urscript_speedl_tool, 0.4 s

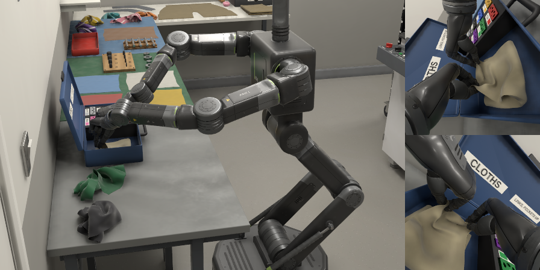R -397 900 1859, -35 93 -11, -91 -37 -20, 0, tips 14 39 125, 25 48 125, 6 49 126, -10 43 56, -22 42 51. L -390 898 1775, -39 92 -4, 45 16 -88, 0, tips 16 -42 125, 25 -52 126, 6 -50 127, -10 -43 56, -22 -42 51. Base. Camera 1808, 0 44 90, 100 1 0

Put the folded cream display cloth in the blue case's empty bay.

speedl(in_tool([0.003, -0.004, 0.039, 0.00, 0.00, 0.00]), a=5) # right
rq_move(255) # right
set_thumb([0.000, 0.000, 0.000]) # right
set_index([0.000, 0.000, 0.000]) # right
set_middle([0.000, 0.000, 0.000]) # right
set_ring([0.000, 0.000, 0.000]) # right
set_little([0.000, 0.000, 0.000]) # right
speedl(in_tool([-0.001, 0.006, 0.036, -0.02, 0.00, -0.01]), a=5) # left
rq_move(255) # left
set_thumb([0.000, 0.000, 0.000]) # left
set_index([0.000, 0.000, 0.000]) # left
set_middle([0.000, 0.000, 0.000]) # left
set_ring([0.000, 0.000, 0.000]) # left
set_little([0.000, 0.000, 0.000]) # left
set_base([0.000, 0.000, 0.000])
